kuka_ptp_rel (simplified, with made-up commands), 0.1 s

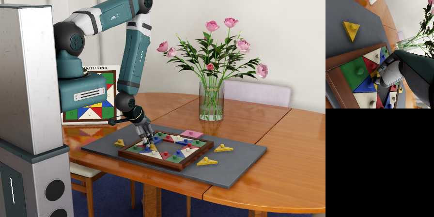R joints -3 66 134 -61 -31, 423 14 749, 15 -30 -94, 89 45 -1, 11, tips 16 28 124, 15 65 126, 7 43 72. Torso joints 703. Base. Camera -628 -1034 1338, 70 65 -29, 68 -73 -1

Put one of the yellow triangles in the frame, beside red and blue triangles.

PTP_REL {A1 1.15, A2 -1.95, A3 0.96, A4 1.07, A5 0.55}
GRIP(11.6)
SET_thumb({thumb_x -1.0, thumb_y 0.5, thumb_z 0.4})
